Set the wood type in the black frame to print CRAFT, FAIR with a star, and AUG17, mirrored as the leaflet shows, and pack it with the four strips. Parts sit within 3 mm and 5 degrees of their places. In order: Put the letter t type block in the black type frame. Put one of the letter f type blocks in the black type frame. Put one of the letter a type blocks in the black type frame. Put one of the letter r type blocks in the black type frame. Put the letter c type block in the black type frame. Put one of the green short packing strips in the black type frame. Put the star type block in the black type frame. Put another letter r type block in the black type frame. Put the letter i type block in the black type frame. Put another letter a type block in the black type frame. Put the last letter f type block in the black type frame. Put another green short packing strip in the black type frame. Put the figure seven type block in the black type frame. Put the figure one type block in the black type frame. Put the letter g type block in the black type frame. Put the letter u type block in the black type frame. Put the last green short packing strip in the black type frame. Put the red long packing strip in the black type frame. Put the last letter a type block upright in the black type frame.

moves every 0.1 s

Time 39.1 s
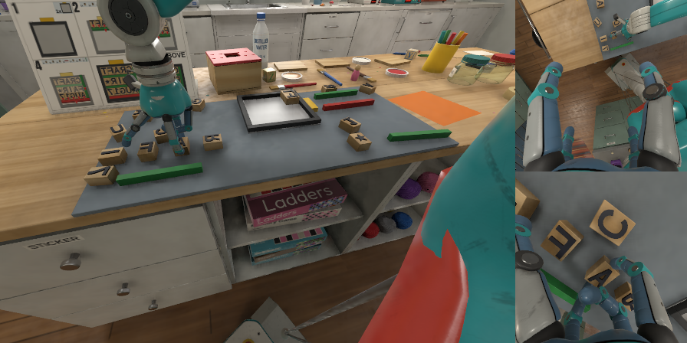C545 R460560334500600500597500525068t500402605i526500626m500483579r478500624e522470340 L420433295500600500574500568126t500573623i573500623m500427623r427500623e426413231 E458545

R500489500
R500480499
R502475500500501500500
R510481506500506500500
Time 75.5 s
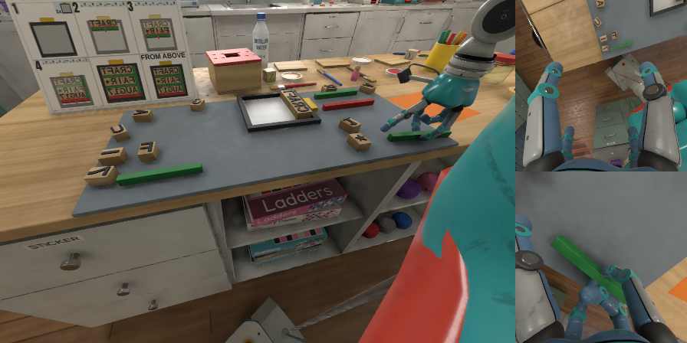C545 R597562343500600500599500511068t500402605i509500624m500483579r486500625e616445315 L418434294500600500574500567126t500573623i573500623m500427623r427500623e424414230 E458545

Rr516500493
Rr516500492
R500495500i489500494
R500489500
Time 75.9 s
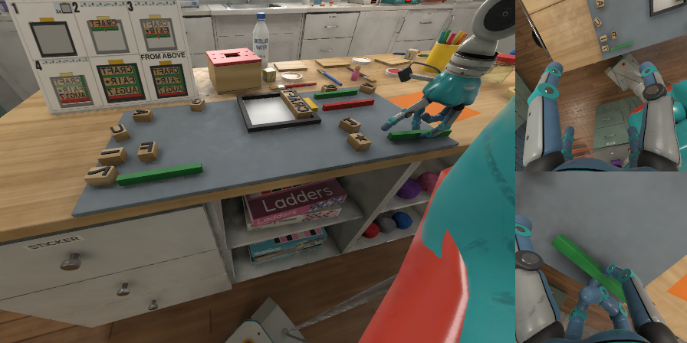C545 R597561344500600500599500511068t500402605i511500625m500483579r488500624e616445314 L418434294500600500574500567126t500573623i573500623m500427623r427500623e424414230 E458545

R500480499
R500474500500499500500
R495479502500496500500
R487487505500492500500
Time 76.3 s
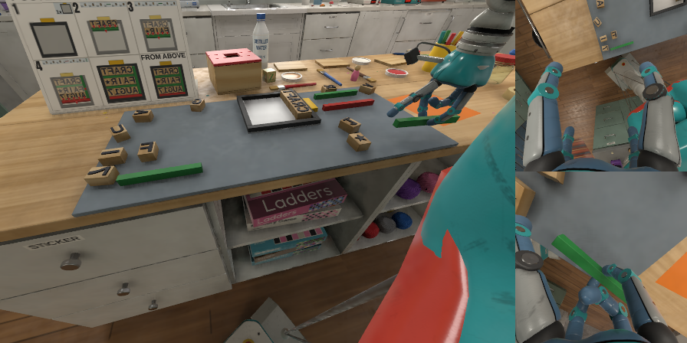C545 R595552344500600500599500516068t500402605i511500625m500483579r488500624e619441308 L418434294500600500574500567126t500573623i573500623m500427623r427500623e424414230 E458545

R474494511500485500500
R461498516500478500500
R452499520500472500500
R448499521500470500500
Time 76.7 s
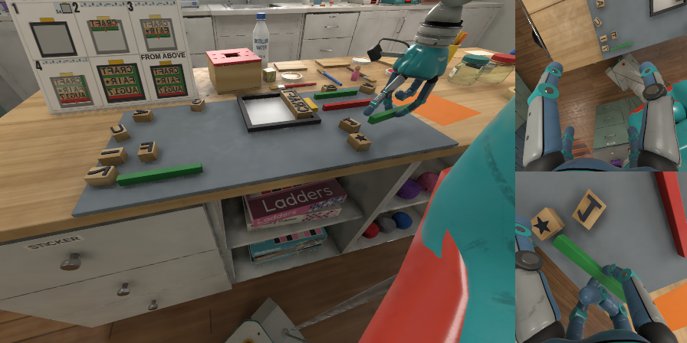C545 R577552352500600500587500550068t500402605i511500625m500483579r488500624e615445316 L418434294500600500574500567126t500573623i573500623m500427623r427500623e424414230 E458545

R447499521500470500500
R447498522500469500500
R448498521500469500500e467512530
R447499521500469501500e462509529
